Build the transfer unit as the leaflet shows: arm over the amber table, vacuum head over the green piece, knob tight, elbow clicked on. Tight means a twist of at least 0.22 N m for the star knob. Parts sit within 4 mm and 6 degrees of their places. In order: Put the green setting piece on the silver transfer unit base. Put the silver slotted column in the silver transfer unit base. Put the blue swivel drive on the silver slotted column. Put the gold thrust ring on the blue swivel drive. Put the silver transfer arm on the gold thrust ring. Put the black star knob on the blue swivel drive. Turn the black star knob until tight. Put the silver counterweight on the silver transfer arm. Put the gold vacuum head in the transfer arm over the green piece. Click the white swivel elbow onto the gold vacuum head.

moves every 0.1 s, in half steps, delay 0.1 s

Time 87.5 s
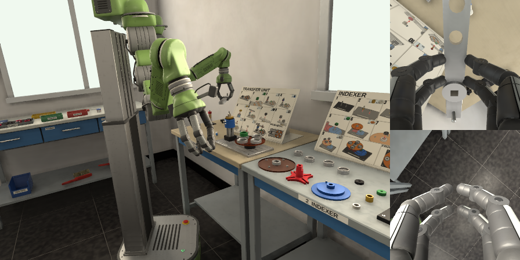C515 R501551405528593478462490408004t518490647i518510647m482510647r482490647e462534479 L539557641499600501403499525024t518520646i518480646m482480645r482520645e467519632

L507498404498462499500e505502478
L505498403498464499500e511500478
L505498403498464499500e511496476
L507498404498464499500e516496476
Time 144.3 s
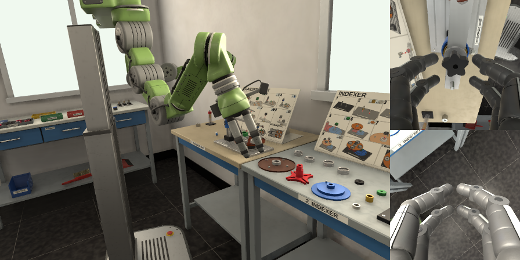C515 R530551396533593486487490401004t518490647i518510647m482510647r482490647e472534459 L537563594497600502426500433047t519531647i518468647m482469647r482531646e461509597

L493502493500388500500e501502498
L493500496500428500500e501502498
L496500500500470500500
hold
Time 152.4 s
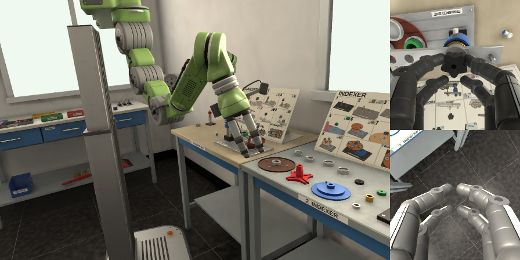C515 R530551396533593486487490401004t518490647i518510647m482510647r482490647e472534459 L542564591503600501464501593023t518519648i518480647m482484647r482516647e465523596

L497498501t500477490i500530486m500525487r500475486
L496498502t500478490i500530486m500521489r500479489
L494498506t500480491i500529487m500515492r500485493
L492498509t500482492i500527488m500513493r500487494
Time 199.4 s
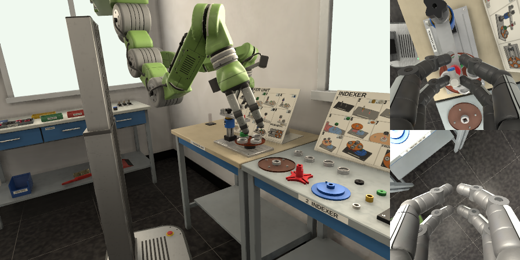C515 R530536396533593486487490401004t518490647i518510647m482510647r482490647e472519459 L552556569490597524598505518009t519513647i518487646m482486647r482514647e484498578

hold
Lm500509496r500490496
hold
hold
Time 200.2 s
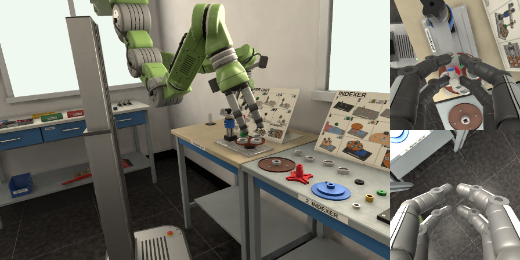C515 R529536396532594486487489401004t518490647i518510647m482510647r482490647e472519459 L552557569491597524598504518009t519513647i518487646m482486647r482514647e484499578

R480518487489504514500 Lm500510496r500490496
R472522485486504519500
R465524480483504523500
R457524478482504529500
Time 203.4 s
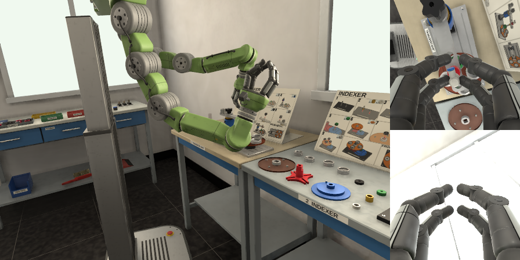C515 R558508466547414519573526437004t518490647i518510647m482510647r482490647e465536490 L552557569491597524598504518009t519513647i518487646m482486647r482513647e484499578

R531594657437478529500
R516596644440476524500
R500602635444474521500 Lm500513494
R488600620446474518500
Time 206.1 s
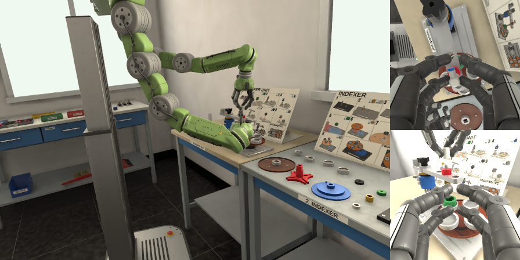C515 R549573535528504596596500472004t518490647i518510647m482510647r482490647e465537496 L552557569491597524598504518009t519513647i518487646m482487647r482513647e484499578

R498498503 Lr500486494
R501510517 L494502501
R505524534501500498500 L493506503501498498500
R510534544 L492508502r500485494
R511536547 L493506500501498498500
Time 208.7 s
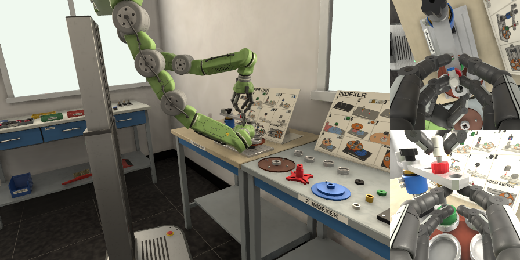C515 R555581557528503596596500472004t518490647i518510647m482510647r482490647e474535501 L551560569492596527598503519009t519513647i518487646m482486647r482513647e483500578

hold
hold
Lm500516494
L496500502
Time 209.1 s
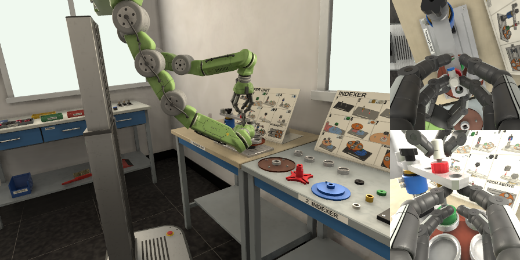C515 R555581557528503596596500472004t518490647i518510647m482510647r482490647e474535501 L551561569492596527598503519009t519513647i518487646m482486647r482513647e482501578

L496504502
L496508502
L496508502
L496508502
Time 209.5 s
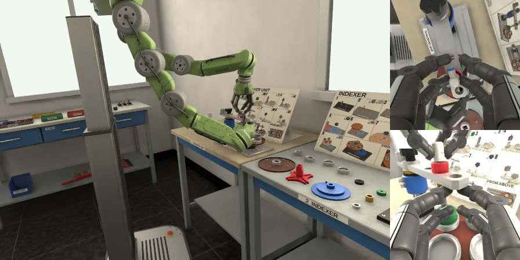C515 R555581557528503596596500472004t518490647i518510647m482510647r482490647e474535501 L551562569492596526598503519009t519513647i518487646m482487647r482513647e482501578

L495508504
hold
hold
Ri500499499 L495504504
L495498504
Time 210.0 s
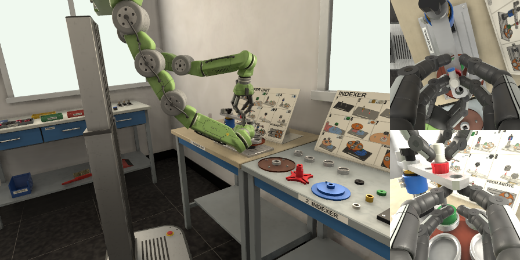C515 R555581557528503596596500472004t518490647i518510647m482510647r482490647e474535501 L551563569492596526598503519009t519513647i518487646m482487647r482513647e483501578

L495492504
L496488502
L496484502
L497482501m500516493
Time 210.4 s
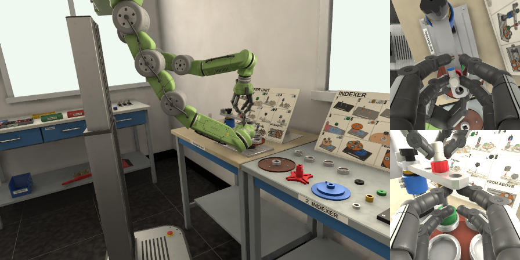C515 R555581557528503596596500472004t518490647i518510646m482510647r482490647e474535501 L551561569492596526598503519009t519513647i518487646m482487647r482513647e483501578

L497486501
L497490501
hold
hold
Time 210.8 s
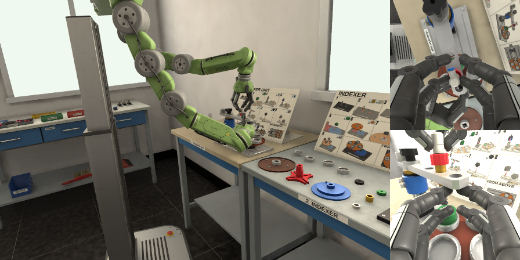C515 R555581557528503596596500472003t518490647i518509646m482510647r482490647e474535501 L551559569492596526598503519009t519513647i518487646m482487647r482513647e483500578

L498502503r500485493
L498506503
L501510503
L501510503
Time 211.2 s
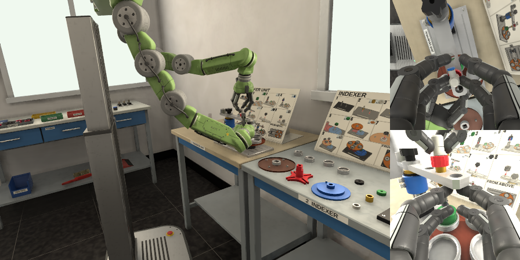C515 R555581557528503596596500472003t518490647i518509646m482510647r482490647e474535501 L551560570492596527598503519009t519513647i518487646m482487647r482513647e483500578

hold
L494500501
hold
hold
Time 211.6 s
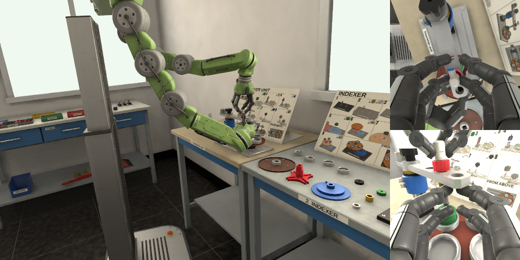C515 R555581557528503596596500472003t518490647i518509646m482510647r482490647e474535501 L552562570492596527598503519009t519513647i518487646m482487647r482513646e483501578

hold
L497502501
L497506501
Lm500517493
Ri500501501 L496502502
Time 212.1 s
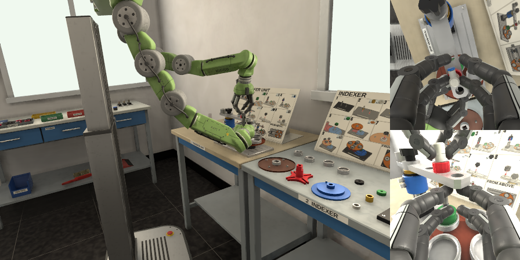C515 R555581557528503596596500472003t518490647i518509646m482510647r482490647e474535501 L552562569492596526598503519009t519513647i518487646m482487647r482513646e483501577

hold
Lm500516493
Lt500503500i500497500m500514493r500487494
Lt500509500i500492500m500507495r500493495
Lt500512500i500488500m500501496r500499496
Lm500499497r500501497
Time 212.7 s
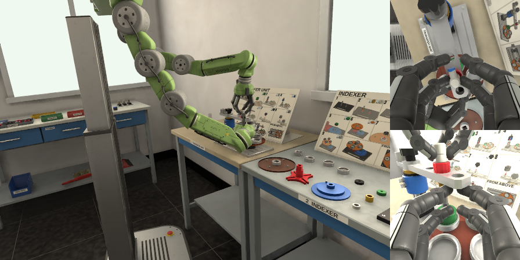C515 R555581557528503596596500472004t518490647i518510647m482510647r482490647e474535501 L552563569492596526598503519016t519516647i518484646m482487646r482514646e483501578

Lm500497498r500502498
Li500498500m500496499r500504499
Lm500494501r500505501
Lm500492503r500507503
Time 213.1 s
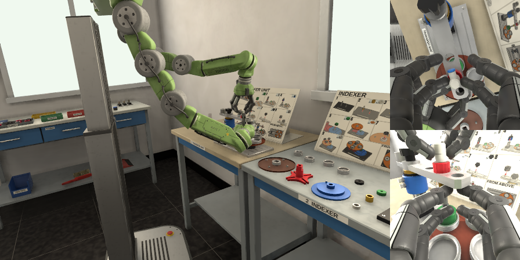C515 R555581557528503596596500472004t518490647i518510647m482510647r482490647e474535501 L552563570492596527598503519034t519525647i518475646m482484643r482517643e483501578

Lm500493503r500506503
Lm500495502
Ri500499499 Lm500498501r500502501
R497498501t500498500i500502499m500502500r500498500 L496494502m500499501
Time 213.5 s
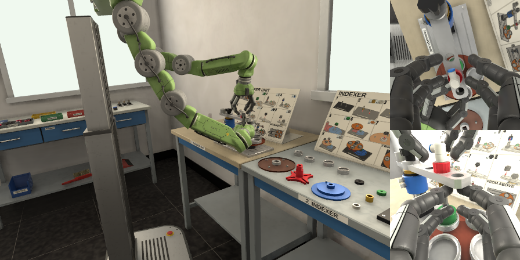C515 R555581557528503596596500472004t518490647i518510647m482510647r482490647e474535501 L552563570492596527598503519034t519525647i518475646m482475646r482524646e483501578

R496504495t500492500i500508499m500508500r500492500 L496474502
R494508487t500487500i500516500m500513500r500487500 L492452502
R489506469t500485500i500517500m500515500r500484500 L479434503
R482500453i500511501m500511500 L461428509
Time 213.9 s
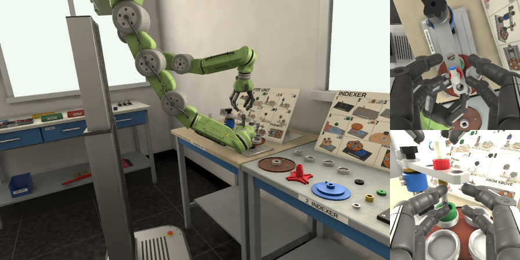C515 R554582554528503596596500472030t518478647i518523646m482522647r482479647e474534500 L550555570493596526598502519034t519525647i518475646m482475647r482525646e481499578

R478494437 L443434512
R476490429t500498500e494504487 L429444515e448476515
R477486427e482504479 L426452517e442464518
R479484432e483504482 L431456516e444458517
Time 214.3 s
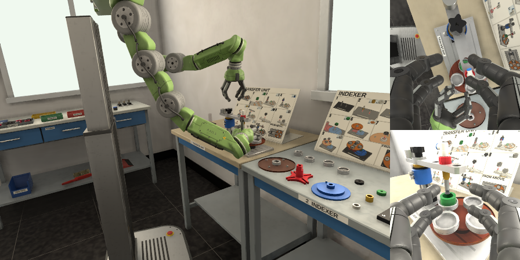C515 R550581541528503596596500472040t518472647i518528647m482527647r482472647e471535497 L540544572494596526598501519034t519525647i518475646m482475647r482525646e473498580

R483484444e488504485 L445468513501498503500e457464513
R488486459e493500489 L460476511e470468510
R492492479e497498493 L477488507
R496496495500500500500e501498498
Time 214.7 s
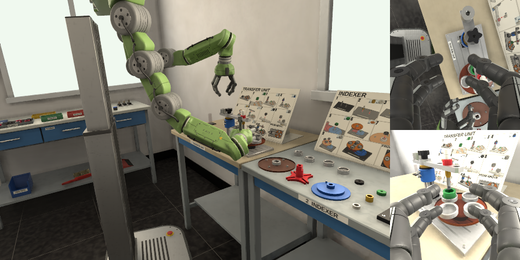C515 R547578531528503596596500472040t518472647i518528647m482528647r482472647e468537494 L530538574493596526598501520034t519525647i518475646m482475647r482525646e463491583

R499498502
hold
hold
hold
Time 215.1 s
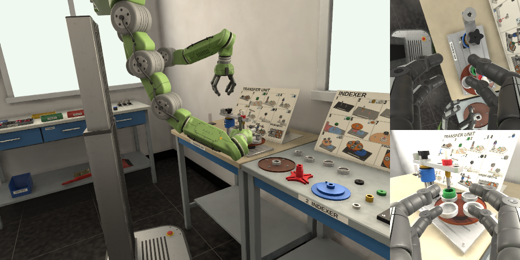C515 R547578530528503596596500472040t518472647i518528647m482528647r482472647e468536494 L530538574492596526598503520034t519525647i518475646m482475647r482525646e462490584

hold
hold
hold
hold
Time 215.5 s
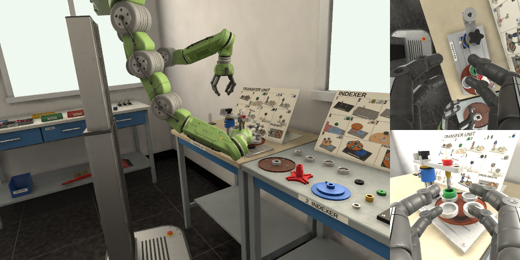C515 R547578530528503596596500472040t518472647i518528647m482528647r482472647e468536494 L529538574492596526598503520034t519525647i518475646m482475647r482525646e462490583

hold
hold
hold
hold
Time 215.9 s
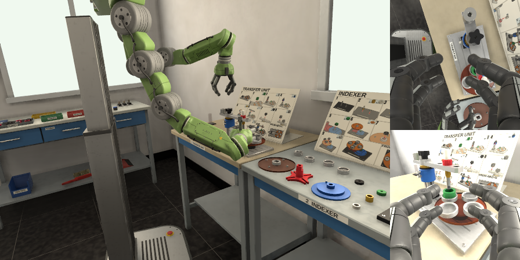C515 R547578530528503596596500472040t518472647i518528647m482528647r482472647e468536494 L530538574492596526598503520034t519525647i518475646m482475647r482525646e462490583

done
